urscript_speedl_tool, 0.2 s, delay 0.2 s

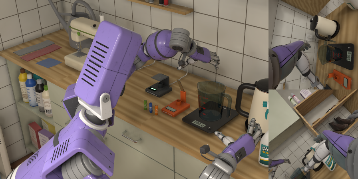R 275 772 1108, 2 6 100, 95 -30 0, 96, tips 15 -12 123, 21 106 124, 4 106 125, -13 107 122. L 215 782 1563, -11 83 55, -99 -5 -11, 96, tips 15 31 112, 21 -123 112, 4 -124 114, -12 -124 110. Camera 1060, -3 48 87, 100 6 0

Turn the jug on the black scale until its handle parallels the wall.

speedl(in_tool([0.000, 0.000, 0.000, 0.00, 0.00, 0.00]), a=5) # right
rq_move(0) # right
set_thumb([0.000, 0.000, 0.000]) # right
set_index([0.000, 0.000, 0.000]) # right
set_middle([0.000, 0.000, 0.000]) # right
set_ring([0.000, 0.000, 0.000]) # right
speedl(in_tool([0.000, 0.002, 0.001, 0.00, 0.00, 0.00]), a=5) # left
rq_move(0) # left
set_thumb([0.000, 0.000, 0.000]) # left
set_index([0.000, 0.000, 0.000]) # left
set_middle([0.000, 0.000, 0.000]) # left
set_ring([0.000, 0.000, 0.000]) # left
